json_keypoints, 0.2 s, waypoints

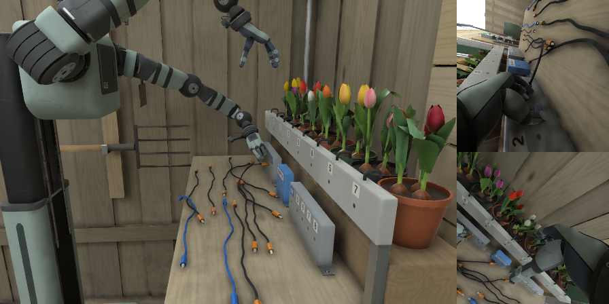R 550 81 1209, 0 0 -100, 100 0 0, 81, tips 13 -10 103, 18 89 104, 3 90 105, -11 90 102. L 595 257 845, 41 -14 -90, 4 99 -14, 15, tips 14 -19 92, 14 -57 91, 5 -36 62, -8 -33 55. Base. Camera 405 -891 1198, 5 96 -26, 100 -6 -1
{"right": {"points": [550.3, 81.7, 1329.1, 499.8, 81.4, 1209.2, 600.4, 81.4, 1209.0], "thumb": [12.5, -10.3, 103.3], "index": [17.8, 89.0, 104.3], "middle": [3.3, 89.6, 105.3], "ring": [-10.5, 89.9, 102.2]}, "left": {"points": [546.1, 273.6, 953.6, 595.5, 274.0, 842.8, 594.1, 239.0, 847.7], "thumb": [13.9, -18.9, 91.7], "index": [14.3, -57.4, 91.5], "middle": [4.9, -36.2, 61.8], "ring": [-8.3, -33.4, 54.7]}, "base": [0.0, 0.0, 0.000]}

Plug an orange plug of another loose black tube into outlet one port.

{"right": {"points": [550.2, 81.7, 1329.3, 499.6, 81.4, 1209.4, 600.2, 81.4, 1209.2]}, "left": {"points": [537.4, 276.8, 953.8, 586.4, 277.1, 842.9, 585.0, 242.6, 847.7], "thumb": [14.5, -20.2, 90.1], "index": [14.6, -57.8, 91.9], "middle": [4.9, -36.2, 62.8], "ring": [-8.3, -33.4, 55.7]}, "base": [-0.2, 0.0, 0.000]}
